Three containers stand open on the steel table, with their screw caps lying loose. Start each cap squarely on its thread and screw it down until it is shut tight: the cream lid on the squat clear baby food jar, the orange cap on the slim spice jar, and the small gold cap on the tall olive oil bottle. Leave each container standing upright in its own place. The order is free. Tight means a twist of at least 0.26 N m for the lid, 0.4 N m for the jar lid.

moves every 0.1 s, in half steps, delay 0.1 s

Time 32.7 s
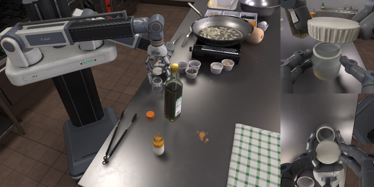C543 R510664469501600500406501535042t500471645i512530646m488530646e485606473 L509685466468529410406500533052t500534645i512466646m488464646e505657521

R495508487500502498500
R491514477499504494500
R490520472499506494500
R491520477499504494500
R495518487
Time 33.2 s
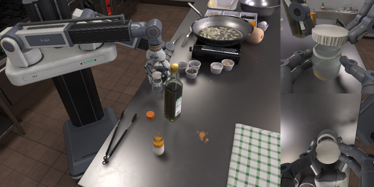C543 R509668464504600499407504538042t500471645i512530646m488530646e482609469 L509685466468529410406500533052t500534645i512466646m488464646e505657521

R497514495
R500510498
hold
R502500500
R504498499
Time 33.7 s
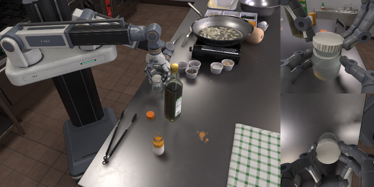C543 R509671463505600499407505538042t500471645i512530646m488530646e481612468 L509685466468529410406500533052t500534645i512466646m488464646e505657521

hold
R502498500501500504500t500528489i500475492
R502500498501500506500
R500500498501500506500
R498500498501500504500
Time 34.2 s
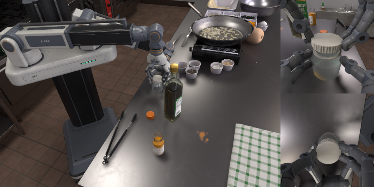C543 R509671463502600500407502538042t500471645i512530646m488530646e484612468 L509685466468529410406500533052t500534645i512466646m488464646e505657521

R498500500
R496500501
hold
hold
hold
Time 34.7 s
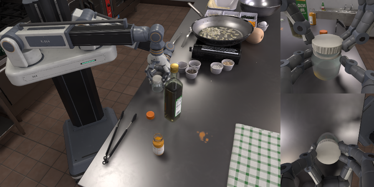C543 R509672463500600500407500538042t500471645i512530646m488530646e484613468 L509685466468529410406500533052t500534645i512465646m488464646e505657521

Lt500470491i500525493m500527493
R498500498
R498502498500512500500
R498500498500534500500
R498500498500560500500
R498500498500586500500
R496500499500600500500
